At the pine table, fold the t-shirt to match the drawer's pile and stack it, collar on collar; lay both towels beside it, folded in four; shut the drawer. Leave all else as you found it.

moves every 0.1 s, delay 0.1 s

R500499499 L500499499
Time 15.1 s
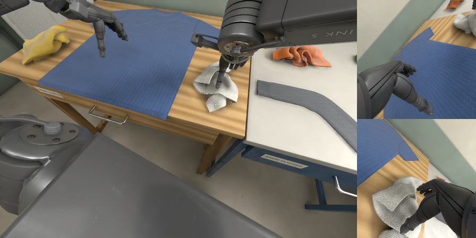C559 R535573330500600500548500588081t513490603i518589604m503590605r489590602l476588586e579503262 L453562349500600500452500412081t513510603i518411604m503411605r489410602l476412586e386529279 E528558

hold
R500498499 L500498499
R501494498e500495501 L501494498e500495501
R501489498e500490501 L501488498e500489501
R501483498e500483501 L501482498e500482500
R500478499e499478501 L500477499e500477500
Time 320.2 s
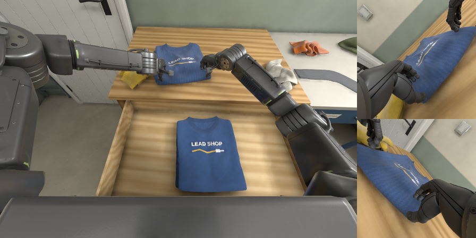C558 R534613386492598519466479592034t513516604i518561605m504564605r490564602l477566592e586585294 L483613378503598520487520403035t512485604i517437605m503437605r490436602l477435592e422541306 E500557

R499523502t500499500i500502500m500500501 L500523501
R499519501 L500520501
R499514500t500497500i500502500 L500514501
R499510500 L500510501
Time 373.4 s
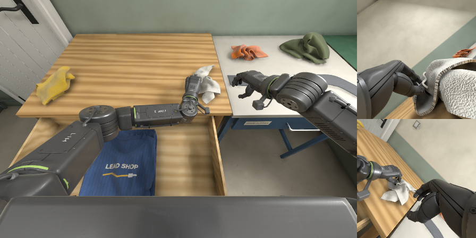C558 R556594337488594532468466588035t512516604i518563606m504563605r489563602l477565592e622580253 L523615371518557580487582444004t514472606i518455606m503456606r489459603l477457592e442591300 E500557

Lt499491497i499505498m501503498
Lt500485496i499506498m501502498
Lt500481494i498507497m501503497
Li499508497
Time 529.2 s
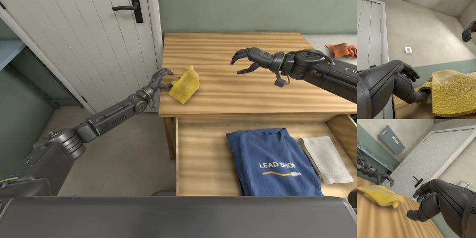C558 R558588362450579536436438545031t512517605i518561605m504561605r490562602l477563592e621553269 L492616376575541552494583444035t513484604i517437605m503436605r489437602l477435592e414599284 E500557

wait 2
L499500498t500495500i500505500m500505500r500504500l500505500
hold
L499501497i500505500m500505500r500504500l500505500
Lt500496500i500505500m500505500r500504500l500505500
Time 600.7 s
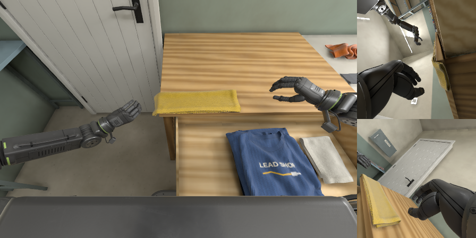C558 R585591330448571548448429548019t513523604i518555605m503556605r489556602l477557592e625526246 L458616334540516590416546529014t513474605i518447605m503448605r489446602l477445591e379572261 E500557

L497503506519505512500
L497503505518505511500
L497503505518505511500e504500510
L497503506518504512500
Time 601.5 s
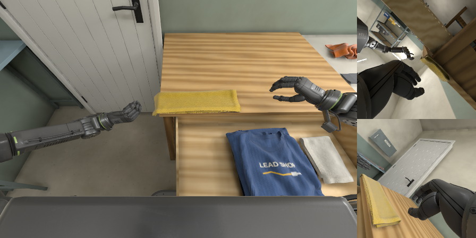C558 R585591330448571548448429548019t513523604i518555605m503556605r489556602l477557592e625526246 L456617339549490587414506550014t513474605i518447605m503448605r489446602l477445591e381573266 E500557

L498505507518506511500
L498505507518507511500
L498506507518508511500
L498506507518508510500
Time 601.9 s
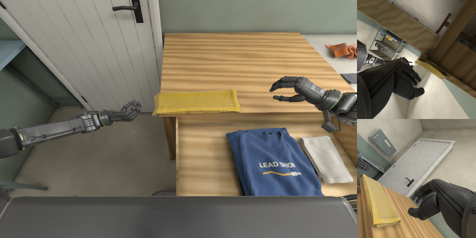C558 R585591330448571548448429547019t513523604i518555605m503556605r489556602l477557592e625526246 L456618341557480580418484555014t513474605i518447605m503448605r489446602l477445591e383574269 E500557

L499507507518508510500
L499507507518508510500
L499507507518508510500
L499506507517508510500
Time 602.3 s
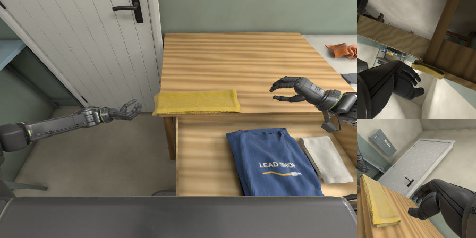C558 R585591330448571548448429548019t513523604i518555605m503556605r489556602l477557592e625526246 L456620343567471569426463556014t513474605i518447605m503448605r489446602l477445591e386575273 E500557

L498506507517508510500e510499515
L498506507517508511500
L498506508518508511500
L499506508518508511500
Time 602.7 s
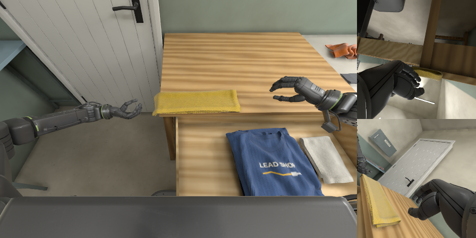C558 R585591330448571548448429547019t513523604i518555605m503556605r489556602l477557592e625526246 L456623345576467555437444554014t513474605i518447605m503448605r489446602l477445591e389575277 E500557

L499506507518509510500
L500506507517509510500
L500506507516510510500
L501505506516510510500
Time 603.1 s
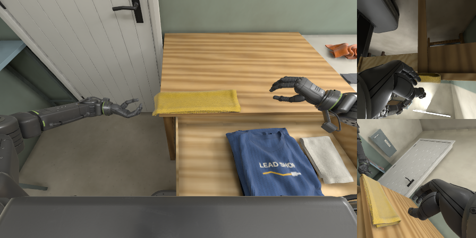C558 R585591330448571548448429548019t513523604i518555605m503556605r489556602l477557592e625526246 L456625347585466540449427546014t513474605i518447605m503448605r489446602l477445591e392576281 E500557

L502505506515511509500
L502506505515512509500
L503506505515512509500
L503506505515512510500
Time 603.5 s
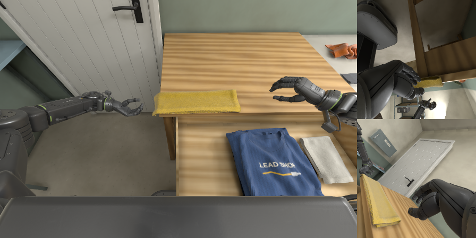C558 R585591330448571548448429548019t513523604i518555605m503556605r489556602l477557592e625526246 L456627349593470523463415538014t513474605i518447605m503448605r489446602l477445591e396576286 E500557

L503505505515512510500
L503506505515512510500
L503506505515512509500
L503505505514512509500
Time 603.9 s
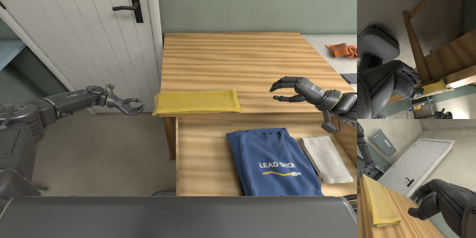C558 R585591330448571548448429548019t513523604i518555605m503556605r489556602l477557592e625526246 L457630350597478505478406526014t513474605i518447605m503448605r489446602l477445591e401576290 E500557

L503505505514512510500
L504505505515513510500
L504505505515513510500
L504505505514512509500
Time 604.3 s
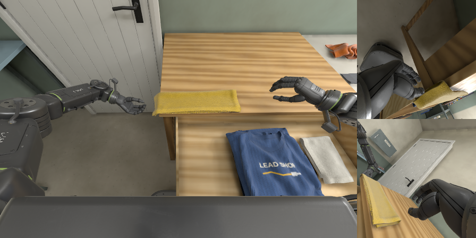C558 R585591330448571548448429548019t513523604i518555605m503556605r489556602l477557592e625526246 L459632352599489489491401512014t513474605i518447605m503448605r489446602l477445591e405575294 E500557

L502504503510508506500
hold
L500500500
hold
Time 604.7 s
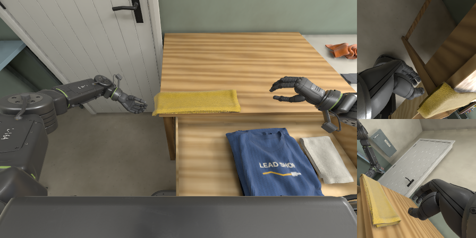C558 R585591330448571548448429548019t513523604i518555605m503556605r489556602l477557592e625526246 L460634353597499477499400500014t513474605i518447605m503448605r489446602l477445591e408574296 E500557

hold
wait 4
Lt499507500
Lt499510501
Lt498513501
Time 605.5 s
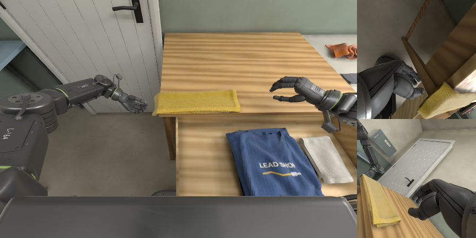C558 R585591330448571548448429547019t513523604i518555605m503556605r489556602l477557592e625526246 L460634353597499477499400500015t512475605i518447605m503448605r489446602l477445591e408574296 E500557

Lt498513500
Lt498513500
Lt498513499
Lt498513498
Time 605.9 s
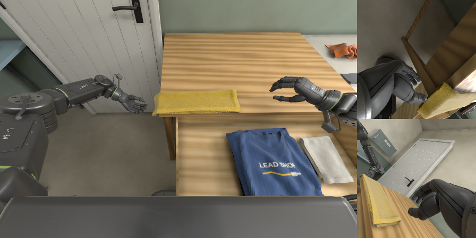C558 R585591330448571548448429547019t513523604i518555605m503556605r489556602l477557592e625526246 L460634353597499477499400500030t510490605i518447605m503448605r489446602l477445591e408574296 E500557

Lt498512498
Lt498509498
Lt499507498
Lt499506498
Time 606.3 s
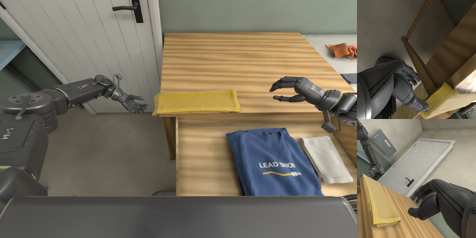C558 R585591330448571548448429547019t513523604i518555605m503556605r489556602l477557592e625526246 L460634353597499477499400500045t508505603i518447605m503448605r489446602l477445591e408574296 E500557

Lt499506498
Lt499506498
Lt499506498
L504500497500498501500t499505498
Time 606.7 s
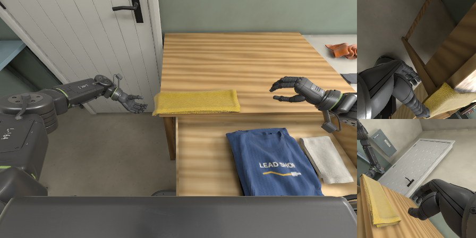C558 R585591330448571548448429547019t513523604i518555605m503556605r489556602l477557592e625526246 L460634353597499477499400500052t507512601i518447605m503448605r489446602l477445591e408574296 E500557

L511501495500494501500e492494497
R499499498 L518502492500491500500t500502499e487493493
L522503491500489500500t500501500e486494491
L523502491500489500500e489496494
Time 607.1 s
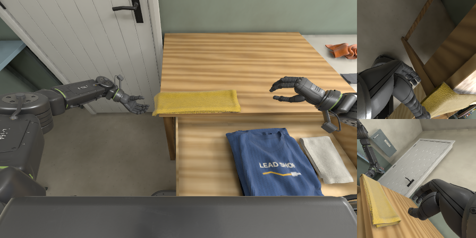C558 R585591330448571548448429547019t513523604i518555605m503556605r489556602l477557592e625526246 L463634352598500482500400500057t506517599i518447605m503448605r489446602l477445591e406572295 E500557

L522500493500491500500
L521498495500493500500t500502499
L521498496500495500500
L518497496
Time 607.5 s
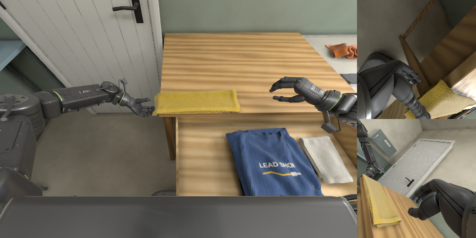C558 R585591329448571548448429547019t513523604i518555605m503556605r489556602l477557592e625526246 L470635350600500493500400500058t506518599i518447605m503448605r489446602l477445591e402571293 E500557

L511494497500498500500
L505492498
L502490499
L500489499
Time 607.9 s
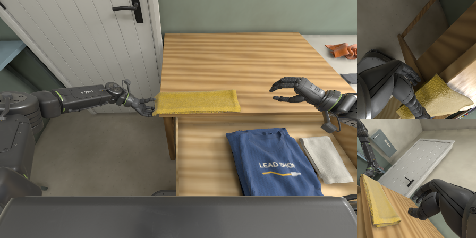C558 R585591329448571548448429547019t513523604i518555605m503556605r489556602l477557592e625526246 L475634350600500496500400500060t506520598i518447605m503448605r489446602l477445591e402570293 E500557

L499487499
L499487499
L499486499
L499486499501502499500
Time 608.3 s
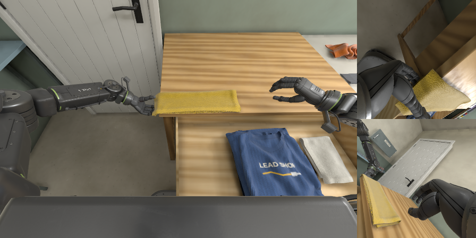C558 R585591329448571548448429547019t513523604i518555605m503556605r489556602l477557592e625526246 L475630350600500496500400500060t506520598i518447605m503448605r489446602l477445591e401568293 E500557

L499487499500504499500
L498489500500507500500
L498490501500508500500
L498490501500509500500
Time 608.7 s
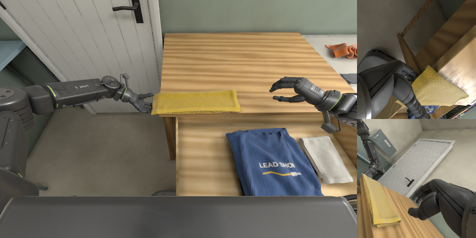C558 R585591329448571548448429547019t513523604i518555605m503556605r489556602l477557592e625526246 L475626350600500492500400500060t506520598i518447605m503448605r489446602l477445591e400566293 E500557

L498490500500509500500
L499491500500508500500
hold
hold
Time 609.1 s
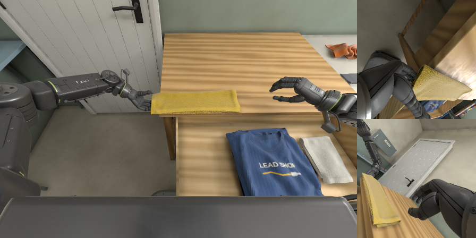C558 R585591329448571548448429548019t513523604i518555605m503556605r489556602l477557592e625526246 L474623350598500482500400500060t506520598i518447605m503448605r489446602l477445591e403565295 E500557

hold
hold
Li500502500m500503500r500502500l499502500
Lt501495503
Lt501491504i501502500r500502500
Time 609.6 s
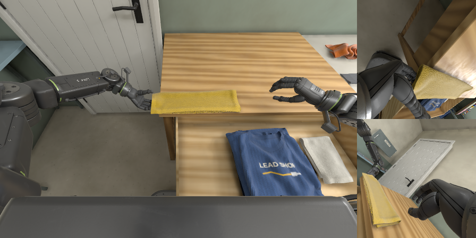C558 R585591329448571548448429547019t513523604i518555605m503556605r489556602l477557592e625526246 L475622350598500480500400500059t506520598i518448605m503449605r489447602l476446591e403565295 E500557

Lt501492503i500502500m500503500r500502500l500502500
Lt502488504i500502500r500502500
Lt501490503i500502500m500503500r500502500l500502500
Lt500490503i500502500r500502500l500502500
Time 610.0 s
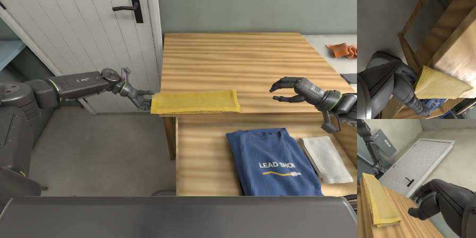C558 R585591329448571548448429547019t513523604i518555605m503556605r489556602l477557592e625526246 L475622350598500480500400500044t507508603i518450605m503452605r489450602l476448591e403565295 E500557

Lt501490502i500502500m500502500r500502500
Lt501489502i500502500r500502500l501502500
Lt502489502i500502500r500503500
Lt502489501i500502500l501502500
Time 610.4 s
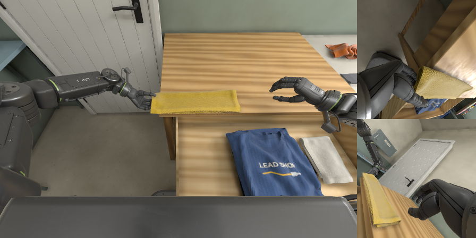C558 R585591329448571548448429547019t513523604i518555605m503556605r489556602l477557592e625526246 L475622350598500480500400500030t508496606i518452605m503454605r489452602l476451592e403565295 E500557

Lt502488500i500502499
Lt502488500i500502500
Lt502489499
Lt502489499
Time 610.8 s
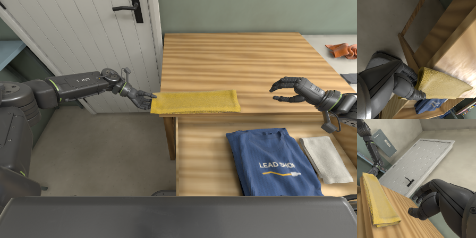C558 R585591329448571548448429547019t513523604i518555605m503556605r489556602l477557592e625526246 L475622350598500480500400500015t511482607i518455605m503454605r489454602l477452591e403565295 E500557

Lt502488498
Lt502488498i500499500
L499499499t502489497
Lt502489497
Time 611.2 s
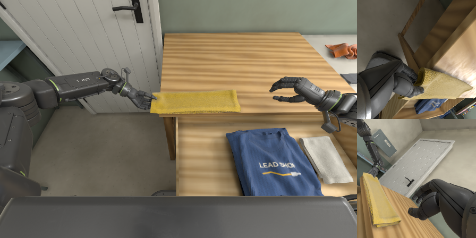C558 R585591329448571548448429547019t513523604i518555605m503556605r489556602l477557592e625526246 L475622350598500480500400500005t512471605i518454605m503454605r489454602l477452591e403565295 E500557

Lt502490497
hold
hold
hold
L499499500
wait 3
L501486499500500498500
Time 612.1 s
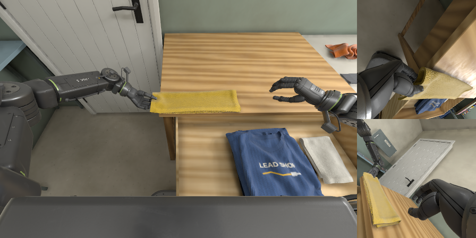C558 R585591329448571548448429547019t513523604i518555605m503556605r489556602l477557592e625526246 L474622350598500480500400500004t513469605i518452606m503452606r489454602l477452591e403565295 E500557

L503473499500499497500
L505463498500499495500e493482498
L505459498499499495500e493482498
L506458499499499495500e494484498
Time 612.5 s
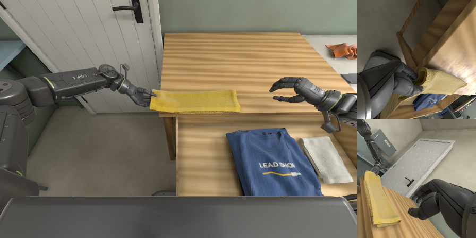C558 R585591329448571548448429547019t513523604i518555605m503556605r489556602l477557592e625526246 L475616350598497481497400500004t513469605i518452606m503452606r489454602l477452591e402562295 E500557

L506458499499499495500e494486497
L507457498499499494500e495487498
L508456498499499494500e496485498
L509456498499499494500
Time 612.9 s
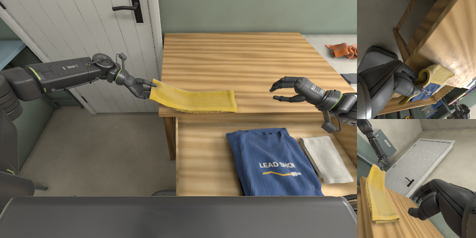C558 R585591329448571548448429547019t513523604i518555605m503556605r489556602l477557592e625526246 L478602350598492483492400501004t513469605i518452606m503452606r489454602l477452591e399556293 E500557

L510455498499499494500
L511455499499498494500
L511455499500498494500
L511455498500498494500
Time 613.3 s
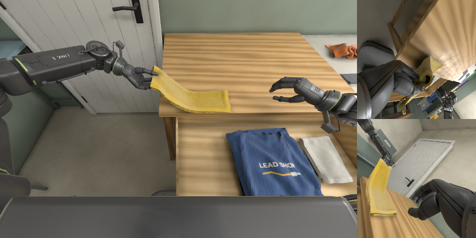C558 R585591329448571548448429547019t513523604i518555605m503556605r489556602l477557592e625527246 L481587350598485484485401502004t513468605i518452606m503452606r489454602l477452591e398551292 E500557

L510455498500499494500
L511455498499498494500e501485500
L511455499499497494500
L511455499499496494500
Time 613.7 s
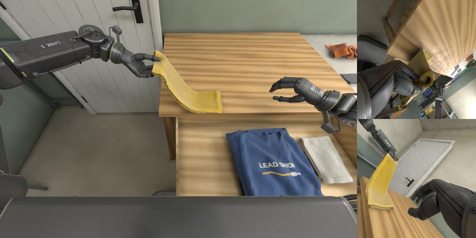C558 R585591329448571548448429547019t513523604i518555605m503556605r489556602l477557592e625527246 L485572350597479486479402502004t513468605i518452606m503452606r489454602l477452591e397547292 E500557

L511455498500495493500
L511456498500494493500
L511457498500493492500
L511456498500492492500
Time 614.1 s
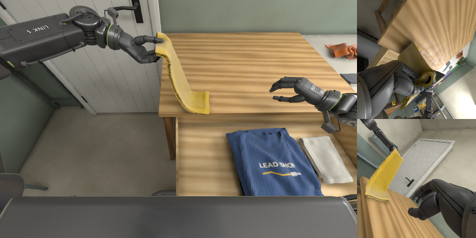C558 R585591329448571548448429547019t513523604i518555605m503556605r489556602l477557592e625526246 L489557350596472492472404502004t513468605i518452606m503452606r489454602l477452591e396542291 E500557

L511456498500492492500e500486497
L511456498500492492500e501486498
L511457498500492492500e502485498
L511460498500492493500
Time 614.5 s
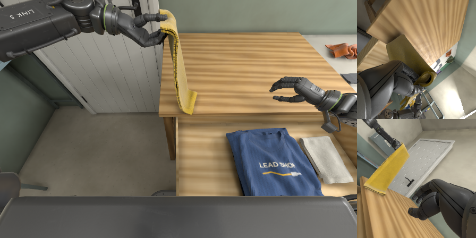C558 R585591329448571548448429548019t513523604i518555605m503556605r489556602l477557592e625526246 L493543350593464500464407499004t514468605i518452606m503452606r489454602l477452591e396538289 E500557

L509465498500491494500
L507473498500489495500
L504481498500487496500
L502488498501485497500
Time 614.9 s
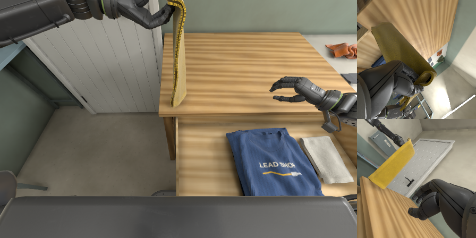C558 R585591329448571548448429548019t513523604i518555605m503556605r489556602l477557592e625526246 L496530350590458510458409495004t514468605i518452606m503452606r489454602l477452591e396533288 E500557

L501494498501484498500
L500497498500483499500
L500498498500483499500
L500498498500483499500
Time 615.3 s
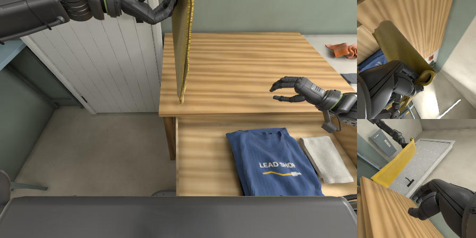C558 R585591329448571548448429547019t513523604i518555605m503556605r489556602l477557592e625526246 L497528350586455525457410487004t514468605i518452606m503452606r489454602l477452591e394529285 E500557

L500498498500483499500
L500498498500483500500
L500498498500482500500
L500499498500482500500
